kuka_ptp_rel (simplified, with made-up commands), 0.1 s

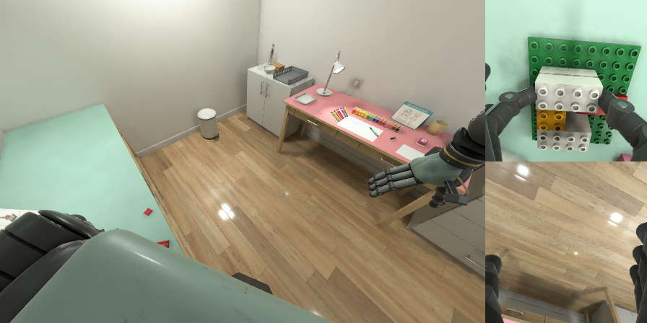R joints -39 134 40 111 -70 27 55, 491 -317 400, 0 0 -100, 0 100 0, 126, tips 0 -75 145, 23 74 147, 0 74 147, -23 74 147. L joints -4 11 78 90 37 -101 37, 79 677 54, 0 1 -100, 88 -47 0, 57, tips 0 40 145, 23 -78 145, 0 -35 146, -23 -78 145. Torso joints 856. Base. Head 20 49. Camera 126 27 799, 62 22 -75, 34 -94 0

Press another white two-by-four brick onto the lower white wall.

L: PTP_REL {A1 0.06, A2 0.00, A3 0.04, A4 -0.11, A5 -0.02, A6 0.10, A7 -0.04}
L: GRIP(42.3)
